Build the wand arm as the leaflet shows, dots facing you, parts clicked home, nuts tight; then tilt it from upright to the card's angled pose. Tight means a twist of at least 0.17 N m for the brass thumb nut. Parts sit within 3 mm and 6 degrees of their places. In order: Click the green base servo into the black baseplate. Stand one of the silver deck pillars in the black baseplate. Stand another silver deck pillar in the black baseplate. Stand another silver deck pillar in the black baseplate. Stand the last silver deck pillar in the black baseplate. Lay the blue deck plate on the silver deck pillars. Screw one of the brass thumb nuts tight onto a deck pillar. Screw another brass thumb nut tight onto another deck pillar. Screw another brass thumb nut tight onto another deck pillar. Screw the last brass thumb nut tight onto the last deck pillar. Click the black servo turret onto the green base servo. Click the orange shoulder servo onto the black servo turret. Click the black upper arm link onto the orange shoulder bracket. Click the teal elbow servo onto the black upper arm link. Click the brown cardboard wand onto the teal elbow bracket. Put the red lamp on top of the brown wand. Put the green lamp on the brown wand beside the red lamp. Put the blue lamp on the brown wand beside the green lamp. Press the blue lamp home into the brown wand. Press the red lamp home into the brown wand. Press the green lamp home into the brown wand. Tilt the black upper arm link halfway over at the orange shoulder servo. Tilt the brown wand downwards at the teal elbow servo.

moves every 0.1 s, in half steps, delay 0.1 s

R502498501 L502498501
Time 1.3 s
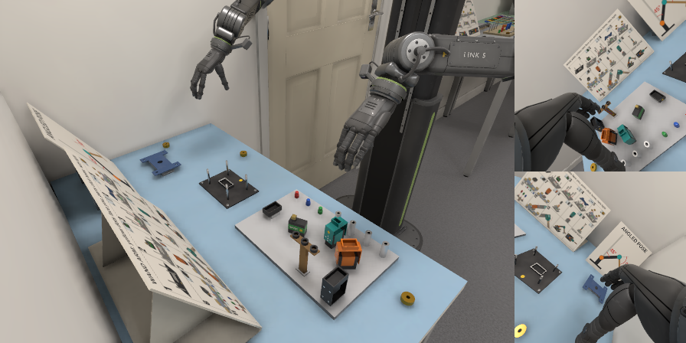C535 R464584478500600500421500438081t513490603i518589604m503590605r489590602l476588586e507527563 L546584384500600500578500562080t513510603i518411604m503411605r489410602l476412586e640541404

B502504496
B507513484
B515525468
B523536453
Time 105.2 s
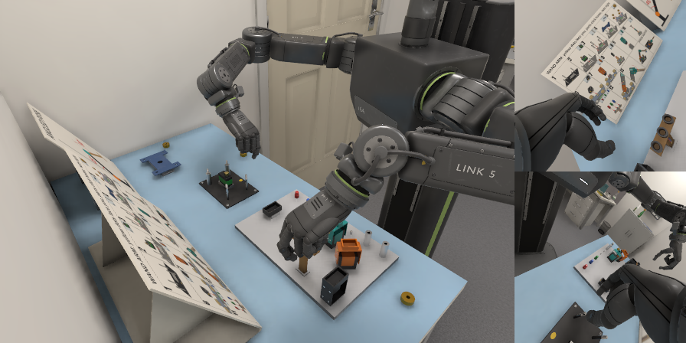C535 R492609428498600500573501432017t512519605i513560605m505536562r492534556l483533550e498560513 L516600337500600500596500528033t513484604i520438605m506438606r492466555l482467550e610560320

R614486405499482498500
R614490405498482499500e497488408
R614494405498482499500e501490399
R614498405498482499500e507490392
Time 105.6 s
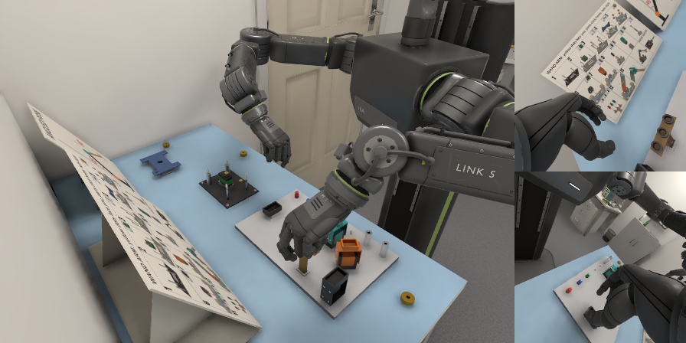C535 R510607413499600500580501440017t512519605i513560605m505536562r492534556l483533550e497558500 L516600337501600500596500528033t513484604i520438605m506438606r492466555l482467550e610560320

R614502405498484499500e513496387
R612506405498484499500e520502385
R612508405498484499500e529502383
R612512405499482498500
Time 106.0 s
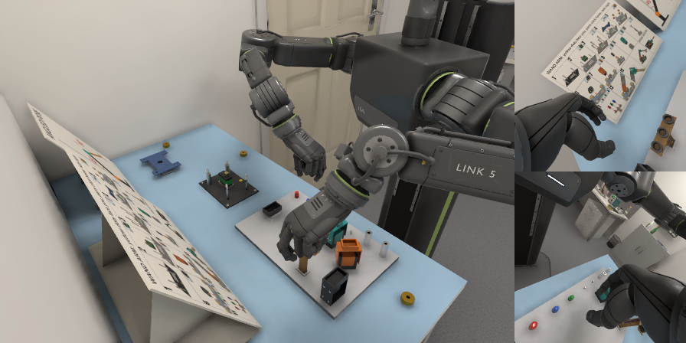C535 R528608397499600501585501448017t512519605i513560605m505536562r492534556l483533550e499557482 L516600337500600500596500528033t513484604i520438605m506438606r492466555l482467550e610560320

R614516405498482499500e542534379
R612524405498482499500e550554381
R608530410498482499500e557566387
R589538425498484499500e556558405
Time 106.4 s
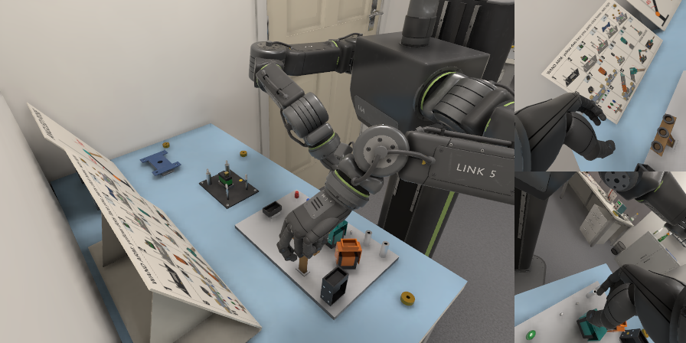C535 R546610381499600501590501457017t512519605i513560605m505536562r492534556l483533550e505560462 L516600337500600500596500528033t513484604i520438605m506438606r492466555l482467550e610560320

R567540446498488499500e547542430
R538538469498492499500
R518528486
R505516497
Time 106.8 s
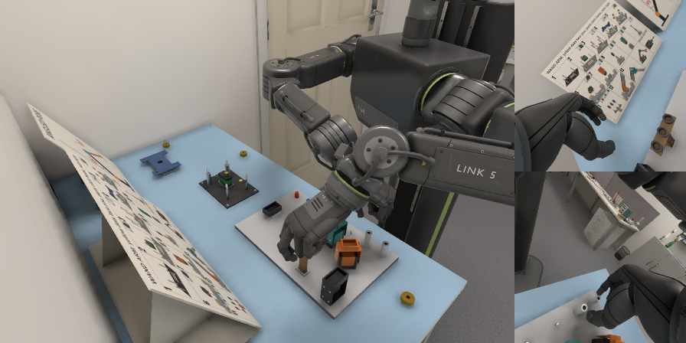C535 R557617372500600501593501464017t512519605i513560605m505536562r492534556l483533550e513568449 L516600337500600500596500528033t513484604i520438605m506438606r492466555l482467550e610560320

R502508501
hold
hold
hold
R499508504498500499500
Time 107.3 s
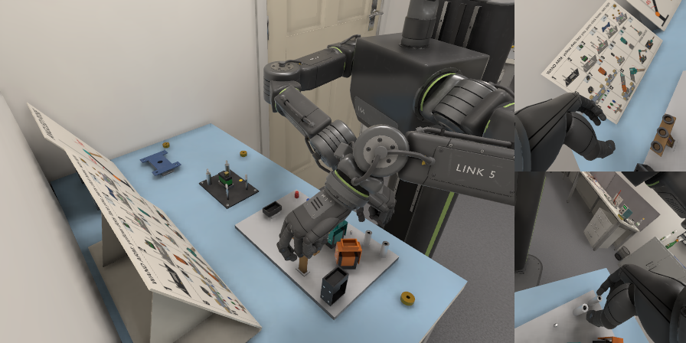C535 R557618372500600500593500464017t512519605i513560605m505536562r492534556l483533550e514569449 L516600337500600500596500528033t513484604i520438605m506438606r492466555l482467550e610560320

R499520504e499524504
R499540504e501544504
R501552502e506560502
R501554502e508560500
